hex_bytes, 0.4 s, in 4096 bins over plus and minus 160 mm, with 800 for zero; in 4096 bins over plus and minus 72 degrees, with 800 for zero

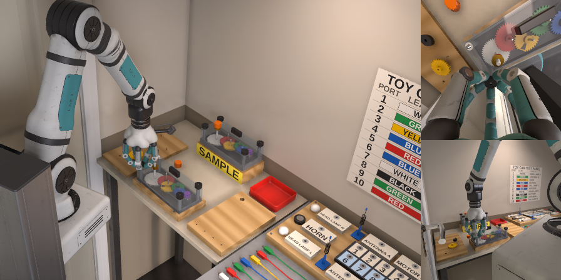R -154 1035 1321, 0 100 0, -64 0 -77, 21, tips 0 -19 146, 18 -6 146, 11 15 146, -11 14 146, -18 -6 146. Base. Camera 1928, 4 58 82, 100 -7 0

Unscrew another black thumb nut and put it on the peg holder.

7FC8077EE8087FCB28D3E8007C980A82E7ED80C81E82880B7E681C8067E47F4807800800800
